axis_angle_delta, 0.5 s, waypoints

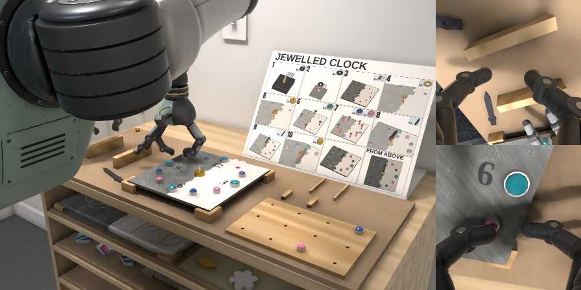R 538 100 46, 0 0 -100, -34 94 0, 22, tips 0 -21 127, 23 100 131, 0 19 131, -23 96 134. L 493 313 92, 0 0 -100, 91 -42 0, 33, tips 0 26 145, 23 -101 131, 0 -25 147, -23 -102 129. Base. Camera -210 -577 465, 75 56 -36, 59 -80 -1

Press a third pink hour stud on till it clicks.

right position: -0.1 0.1 -1.3; rotation: 0.62 0.63 0.47 0.3; gripper: 2.4; thumb: 0.0 -0.2 0.4; index: 0.0 0.0 0.0; middle: 0.0 0.0 0.0; ring: 0.0 0.5 -0.4
left position: 0.1 0.0 -0.1; rotation: 0.71 0.70 -0.02 0.1; gripper: 3.3; thumb: 0.0 0.0 0.0; index: 0.0 -0.3 -0.3; middle: 0.0 0.0 0.0; ring: 0.0 -0.1 0.0
base: 0.0 0.0 0.0
